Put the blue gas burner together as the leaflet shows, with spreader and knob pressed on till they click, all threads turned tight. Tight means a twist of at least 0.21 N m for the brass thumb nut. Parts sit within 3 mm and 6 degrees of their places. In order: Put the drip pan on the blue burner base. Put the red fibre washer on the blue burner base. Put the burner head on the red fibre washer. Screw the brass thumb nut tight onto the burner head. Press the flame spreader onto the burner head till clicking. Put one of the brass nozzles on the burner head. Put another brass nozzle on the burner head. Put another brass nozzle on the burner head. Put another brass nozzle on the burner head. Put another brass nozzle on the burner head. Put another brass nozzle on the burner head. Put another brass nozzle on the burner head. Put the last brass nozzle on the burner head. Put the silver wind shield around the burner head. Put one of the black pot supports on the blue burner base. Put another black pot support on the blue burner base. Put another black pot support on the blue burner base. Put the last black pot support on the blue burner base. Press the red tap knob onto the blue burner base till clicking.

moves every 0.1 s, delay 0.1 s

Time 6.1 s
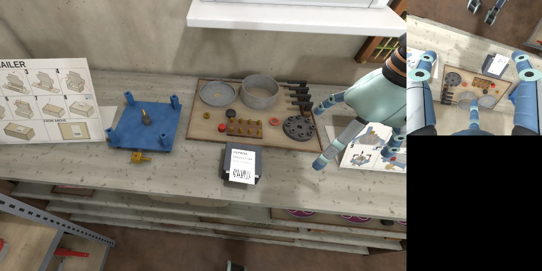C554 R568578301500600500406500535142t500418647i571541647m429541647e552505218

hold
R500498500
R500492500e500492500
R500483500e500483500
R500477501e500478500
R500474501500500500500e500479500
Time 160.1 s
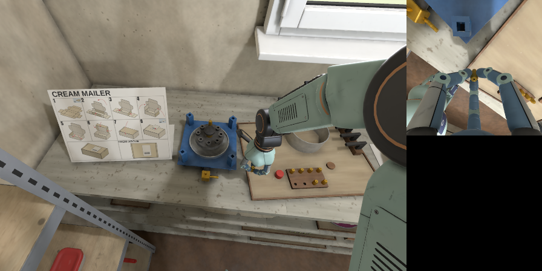C554 R545653326500600500598500518011t500487647i512506647m488506647e550524272

R483472517500491500500
R472472529500487500500
R463476539500484500500
R459482544500482500500t500509496i490495495
R457487546500481500500t500510495i489494494m511492493
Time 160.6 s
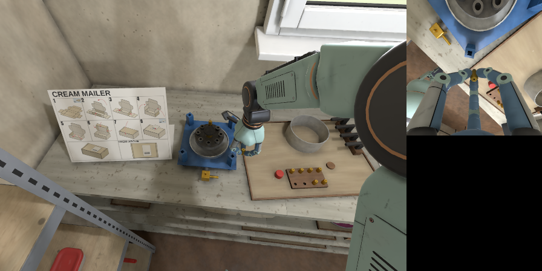C554 R533640339500600500593500536011t500487647i512506647m488506647e546524273

R456491546500481500500t500511495i488493493m513491493
R456495545500481501500t500511494i487493492m513491491
R458499544501482501500m513491492
R461504541501484500500
R470512532501488500500
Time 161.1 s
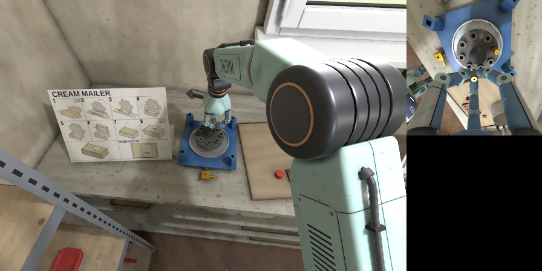C554 R508636366500600499572500569010t500487646i511506646m488506647e531546291

R479518523501492501500
R490517512501496501500
R497513504
R500507501
R500503500501500500500
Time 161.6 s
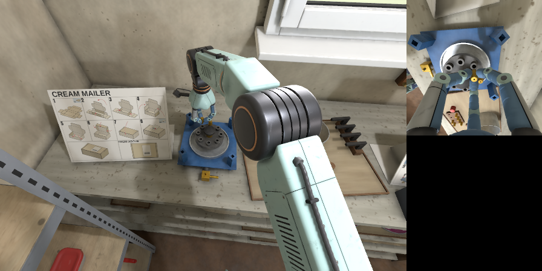C554 R500644374500600499564500576010t500487646i511506646m488506647e527557297

hold
hold
hold
R501500500
R501502499
R501504499
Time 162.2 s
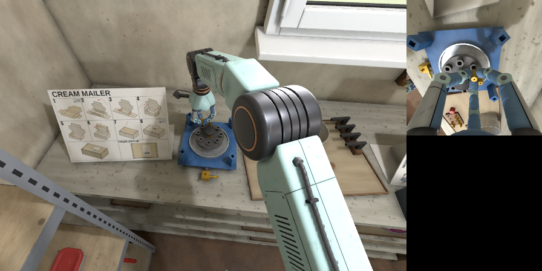C554 R500644375500600500564500576010t500487646i511506646m488506647e527557296

R500504500
R500504500
R500505500
R500505500
R500505500
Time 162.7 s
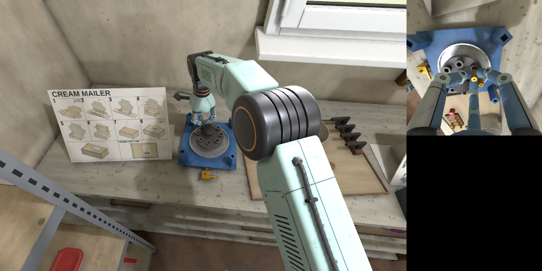C554 R500647374500600500564500576010t500487646i511506646m488506647e527558297

R500504500
R500504500
R500505500
R500505500
R500504500
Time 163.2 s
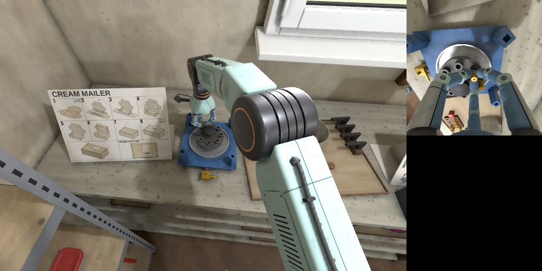C554 R500649374500600500564500576010t500487646i511506646m488506647e527559297

R500504500
R500504500
hold
R500500500
hold
hold
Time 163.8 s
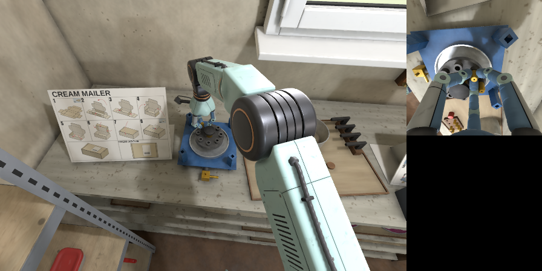C554 R500651374500600500564500576010t500487646i511506646m488506647e527559298

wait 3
Rt500510495i488493493
Rt500505498i494497497m506496497
Rt500499500i501500500m499500500
Rt500498500i502501500m498501500
Rt500496500i504502500m496502500
Rt500494500i505503500m495503500
hold
hold
Rm499501500
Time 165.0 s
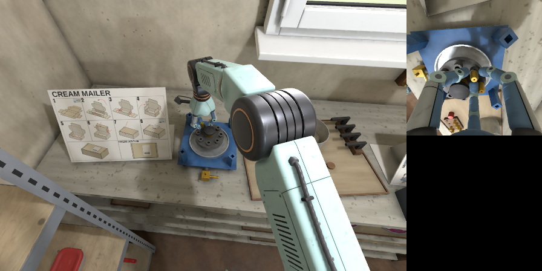C554 R500651374500600500564500576024t500480646i517510646m482510647e527559298

R500496500
R500489500
R508483496500501500500
R520482490500502500500
R535485483500504500500
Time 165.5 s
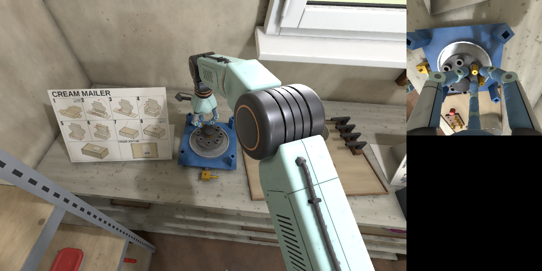C554 R503646373500600500565500576025t500479646i518510647m482510647e528556296

R547492477500506500500
R554497473499507500500
R556500472499508500500
R556501472500508500500
R555502472500508500500
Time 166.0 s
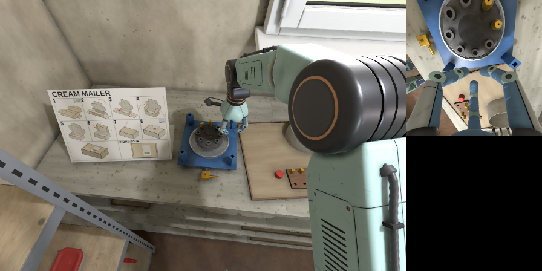C554 R529643359500600501574500567025t500479646i518510647m482510647e542538287

R556504471499509500500
R556505472499510499500
R556506472499509499500
R556506472499509500500
R556507472500509500500
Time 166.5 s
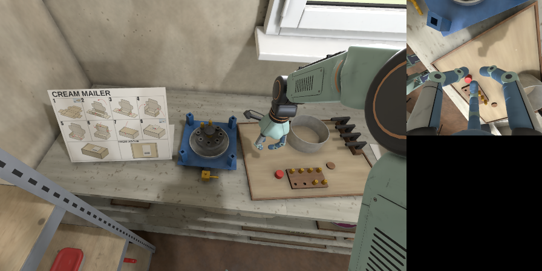C554 R560646343499600500584500554025t500479646i518510647m482510647e556529278

R556508472500509499500
R555509472499509499500
R555512472499508499500
R553515473500508499500
R548518476500507499500
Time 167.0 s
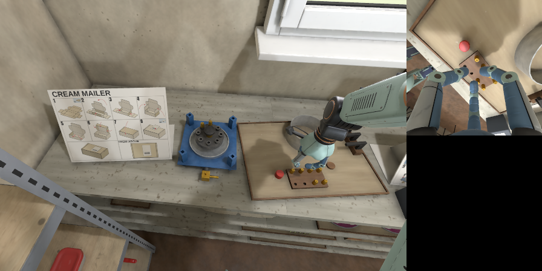C554 R590651327499600500592501539025t500479646i518510647m482510647e569526272

R539520480500505500500
R529522485500504500500
R517521491499503499500
R507517497
R501510499
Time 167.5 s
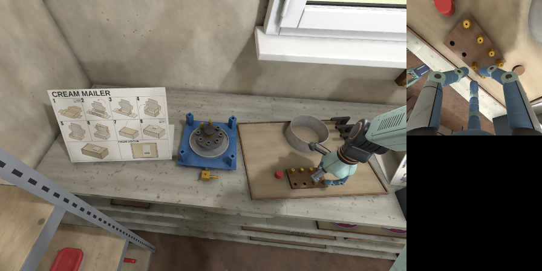C554 R607663319499600500595501531025t500479646i518510647m482510647e581532274

R499504500
hold
R500500500
hold
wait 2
R499504501
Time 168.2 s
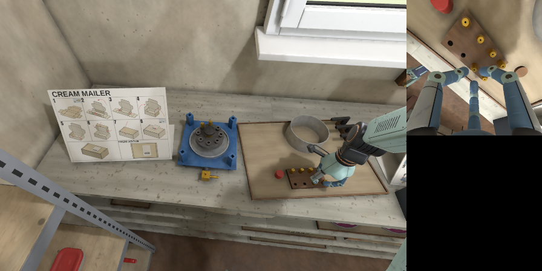C554 R607664319500600500595500531025t500479646i518510647m482510647e581532274

R498509502
R499513502
R500513501i499500500m502499499
R500510500501500499500t500504499i495497498m506497498
R500506500t500500501i499500500m501500500
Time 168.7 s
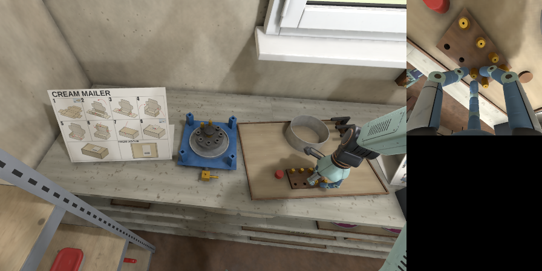C554 R606669319500600500595500531024t500479646i518510647m483510647e583536277

R500503500500500500500t500504499i495497498m505497498
R500501500t500500501i501501501m499501501
hold
Rt500504500i498499501m502499501
Rt500505500
Rt500506500i496498500m504498500
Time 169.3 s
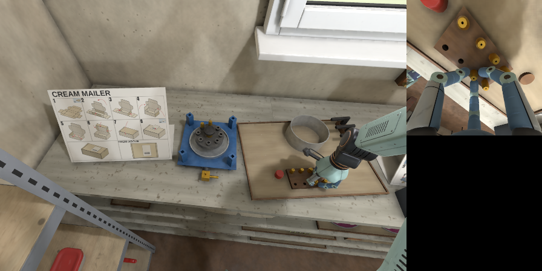C554 R606671319500600500595500531017t500484647i515508647m486508647e583536278

Rt500505500i496498500m504497500
Rt500501500i499500500m501499500
Rt500505497i494497497m506496497
Rt500509495i489494494m511494493
Rt500512494i486492492m514492491
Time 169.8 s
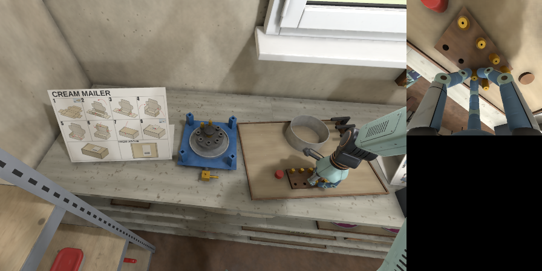C554 R606670319500600500595500531012t500486647i512507647m488507647e583536278

Ri487492492
hold
hold
R500493500
R499485501
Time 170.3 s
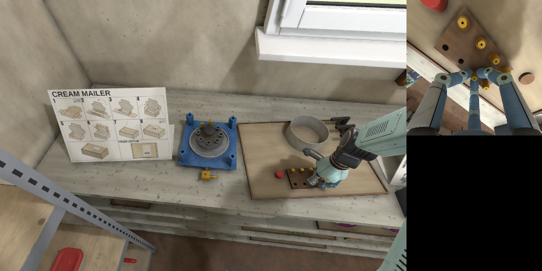C554 R606670319500600500595500531010t500487647i512507646m489507646e583536278

R492476505500501500500
R483470510500502500500
R469470518500503500500
R458473525500504500500
R451478528500505500500
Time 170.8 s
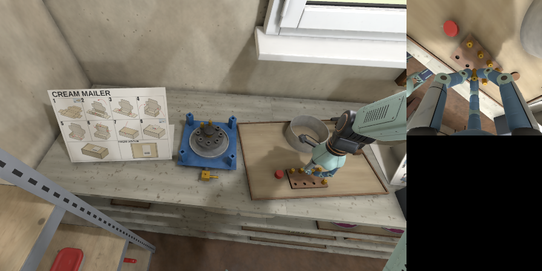C554 R594655327501600500596499527010t500487647i512507646m489507646e573528273

R448481530500506501500
R447484531500507501500
R448487531500506501500
R447489530500506501500
R446490531500507501500
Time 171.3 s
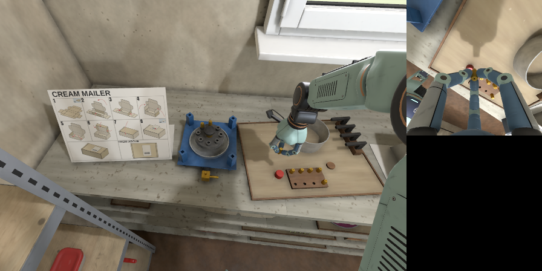C554 R568647342500600500599500516010t500487647i512507646m489507646e562528277

R447491531500506501500
R447492531500506500500
R447492531501506500500
R448493530501506501500
R449494529501505501500
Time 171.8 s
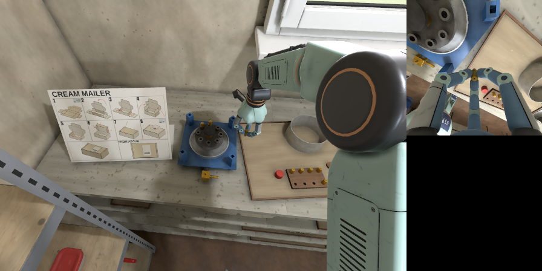C554 R539642360501600500600499504010t500487647i512507646m489507646e548535285

R453497527500504501500
R461501522500504501500
R470504517
R483507510501501500500
R493510504
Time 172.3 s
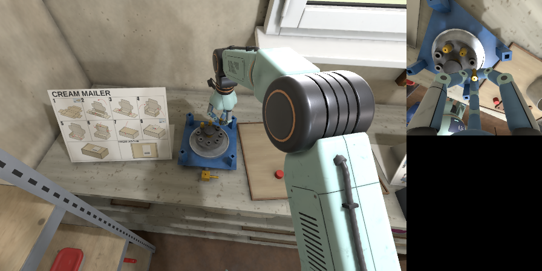C554 R517642372500600500600500497010t500487647i512507646m489507646e536549294

R498507501
Rm512492492
hold
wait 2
R500501500
R500502499
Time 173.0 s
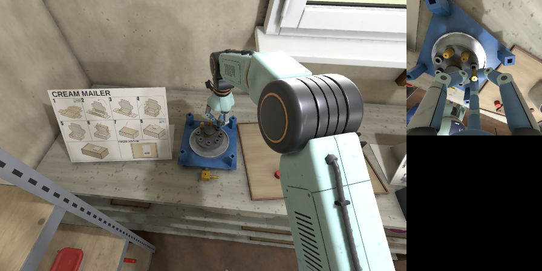C554 R517644373500600500600500497010t500487647i511507646m489507646e536550295

R499503499
R499504500
R500505500
R501505500
R500505500
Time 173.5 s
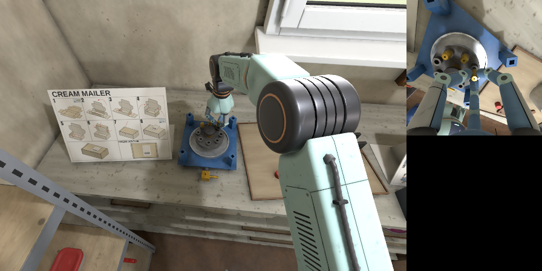C554 R516646373500600500600500497010t500487647i511507646m489507646e536551295

R500505500
R500505500
R500506500
R500506500
R500505500
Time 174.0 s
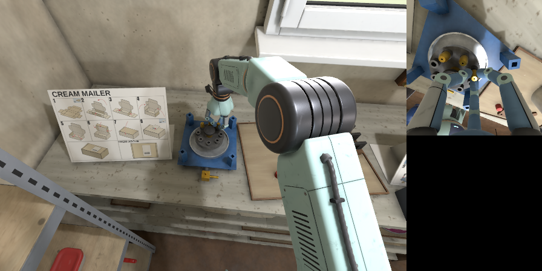C554 R516649373500600500600500497010t500487647i511507646m489507646e536552296

R500503500
hold
R500501500
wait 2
Rt500506498i494496497m506496497
Rt500501500i499500500m501500500
Rt500498500i502501500m498501500
Rt500496500i503502500m497502500
Rt500493499i505503499m495503499
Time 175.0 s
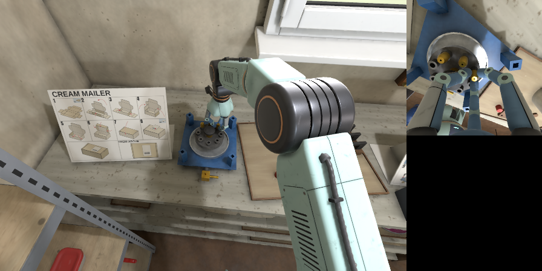C554 R516650373500600500600500497014t500485647i513508647m487508646e536553296

Ri505503500m495503500
R500500500m497502500
Rt500499500i502501501
R500496500
R500489500
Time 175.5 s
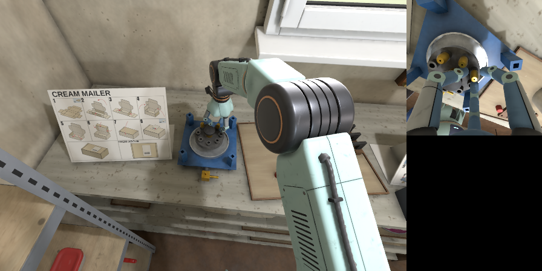C554 R516650372500600500600500497025t500479646i518511647m483510646e536553296

R507485496
R521485488
R536488480
R548496474
R555502470
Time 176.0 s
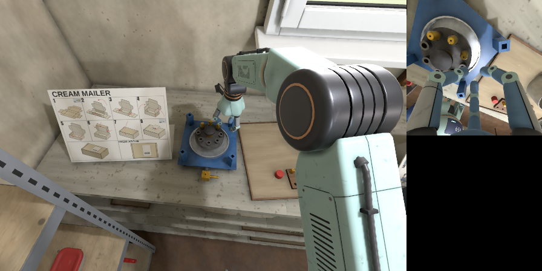C554 R531644364500600501600500497025t500479646i518511647m483510646e543541289

R556505469
R556507469
R557508468
R556509469
R557511469
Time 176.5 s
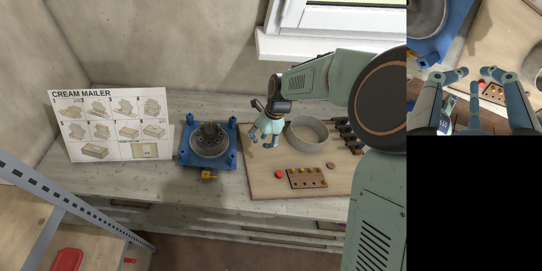C554 R561648347499600501600501497025t500479646i518511647m483510646e558531280

R555514470
R552517471
R543520476
R531523483
R518523490
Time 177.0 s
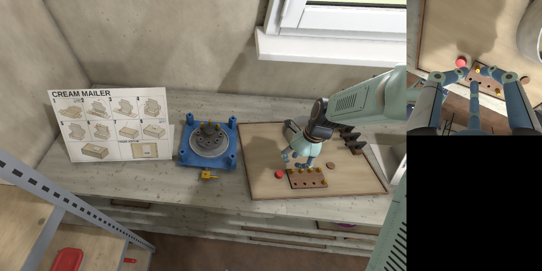C554 R586658333499600500600501497025t500479646i518511647m483510646e570531278

R507519495
R501512498
hold
hold
hold
hold
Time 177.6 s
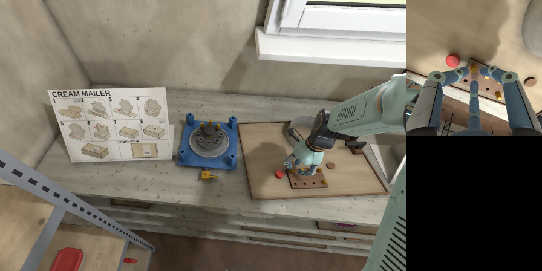C554 R588664331500600500600500497025t500479646i518511647m483510646e572534280

hold
R500505500
R499510500
R499513500
R499513501i499499499m499500500
R500510500t500503499i495497498m503498499
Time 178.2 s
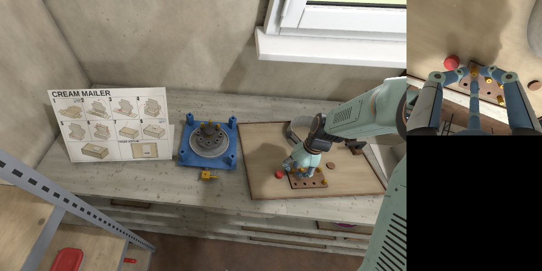C554 R588669331500600500600500497025t500479646i518511647m483510646e573537283

R500507500t500502500i498499500m501499500
Rt500503499i496498499m504498499
Rt500507497i492495496m508495496
Rt500501500i498499500m501499500
Rt500503499i496498498m503498498
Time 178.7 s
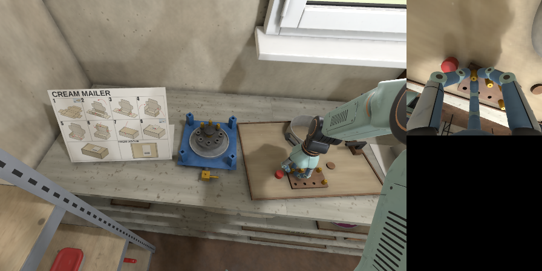C554 R588671331500600500600500497013t500484645i512507644m487507644e573538283

Rt500506498i493496497m507496497
Rt500508497i490494495m510494495
Rt500508497
Ri491495495
hold
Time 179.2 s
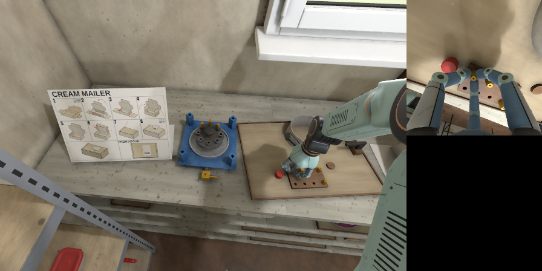C554 R588671331500600500600500497011t500486645i511506644m488507644e573538283

hold
R500493500
R499484500
R496474501499501500500
R489466504499502500500
R476461510500504500500
